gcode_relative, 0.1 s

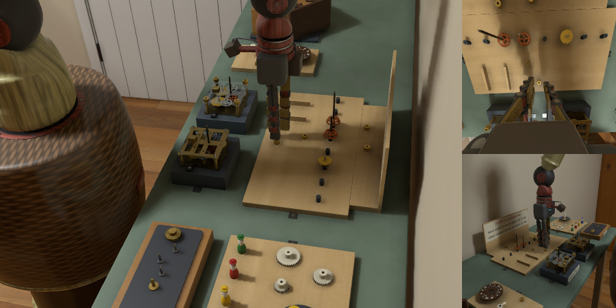R 480 61 45, -1 0 -100, -19 -98 0, 21. Camera 499 -851 744, -10 76 -64, 100 6 -8

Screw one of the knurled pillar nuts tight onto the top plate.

G4 P0
